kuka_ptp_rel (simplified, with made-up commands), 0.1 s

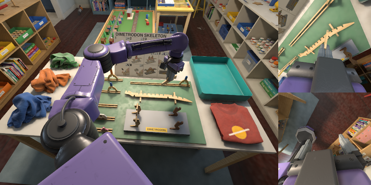R joints 153 6 -53 80 47 -95 -27, 416 -568 379, 0 0 -100, 0 -100 0, 94. L joints 90 53 91 82 -55 -110 56, 578 326 173, 1 0 -100, -14 -99 0, 5. Torso joints 723. Base. Head 47 50. Camera 102 57 674, 43 47 -77, 74 -68 0

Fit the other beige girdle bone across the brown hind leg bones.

L: PTP_REL {A1 1.51, A2 0.50, A3 -1.11, A4 3.14, A5 0.60, A6 0.60, A7 6.45}
L: GRIP(0.2)
